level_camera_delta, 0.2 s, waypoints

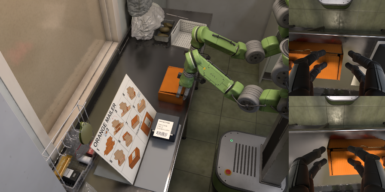R 194 1107 1156, -18 98 1, -28 -4 -96, 56, tips 18 -36 146, 18 36 146, -18 37 146, -18 -36 147. L 145 1106 989, -16 98 9, -28 4 -96, 56, tips 18 36 146, 18 -36 147, -18 -34 147, -18 31 146. Base. Camera 1998, -4 75 66, 100 5 0

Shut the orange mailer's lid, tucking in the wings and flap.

R501500499500500500501t500500499i500501500m500504500r500499500 L502500499500500500501t500500500i500499500m500498500r500504501 B500500500
